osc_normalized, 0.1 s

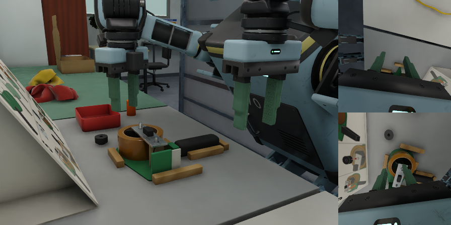R 504 -5 118, 0 0 -100, -87 -50 0, 42. L 360 249 142, 1 0 -100, 100 6 1, 50. Base. Camera 656 579 279, -39 -87 -29, -91 40 1

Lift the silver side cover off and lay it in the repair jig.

[-0.054, 0.095, -0.003, 0.003, 0.007, -0.211, 0.24, 0.000, 0.000, 0.000, 0.000, 0.000, 0.000, 0.09, 0.000, 0.000, 0.000]
